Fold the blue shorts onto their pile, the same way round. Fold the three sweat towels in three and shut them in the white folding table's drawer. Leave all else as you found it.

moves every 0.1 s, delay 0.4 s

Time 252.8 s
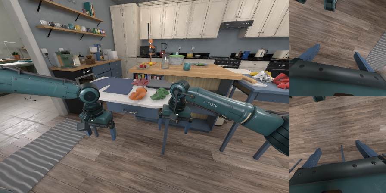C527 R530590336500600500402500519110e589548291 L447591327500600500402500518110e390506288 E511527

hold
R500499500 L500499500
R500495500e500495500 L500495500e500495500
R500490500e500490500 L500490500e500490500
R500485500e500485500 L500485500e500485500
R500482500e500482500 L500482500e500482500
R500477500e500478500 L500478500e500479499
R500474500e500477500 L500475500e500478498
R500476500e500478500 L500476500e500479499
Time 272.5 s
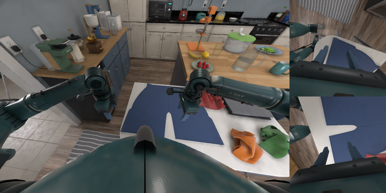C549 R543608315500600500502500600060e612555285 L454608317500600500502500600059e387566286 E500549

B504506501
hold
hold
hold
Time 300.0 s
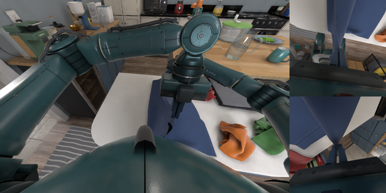C549 R534600391467577555412454512009e595558299 L520569290497597474599500486002e448530313 E500549

R498501501 L498500500 B500499500
R497501501 L497500500 B500497500
R496500500 L496500500 B499496500
R495499500 L495500501 B499495500
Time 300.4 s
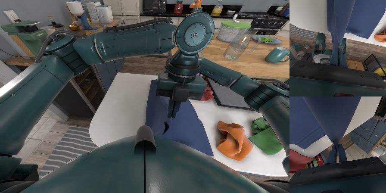C549 R532600391467577555412454512009e594558300 L517569290496597474599500486002e446530313 E500549

R493499501 L493500501 B499494500
R493500502 L493500501 B499493500
R493501501 L493500501 B499492500
R492500501 L492499501 B499491500
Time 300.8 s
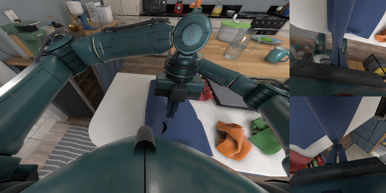C549 R530600391467577555412454512009e593558300 L516569291496597474599500486002e444531313 E500549

R491499501 L491499501 B499491500
R491500502 L490500501 B499491500
R490500502 L489500501 B498490500
R489500502 L489500501 B498489500
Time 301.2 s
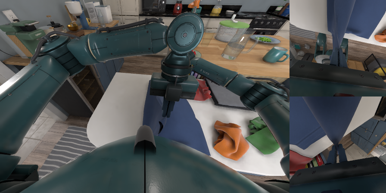C549 R527600392467577555412454512009e591558301 L513569291496597474599500486002e442531313 E500549

R489499501 L490500501 B498489500
R489499501 L490499502 B499489500
R488500502 L489499502 B499489500
R489500502 L489500502e488497499 B499489500
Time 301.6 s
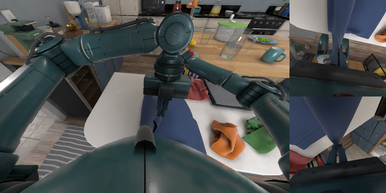C549 R523600392467577555412454512009e588558303 L509569292497597474599500486002e438532314 E500549

R490500502 L489500501 B498489500
R489500501 L489500501 B498489500
R490500501 L490500501 B498490500
R491500502 L491500502 B499491500
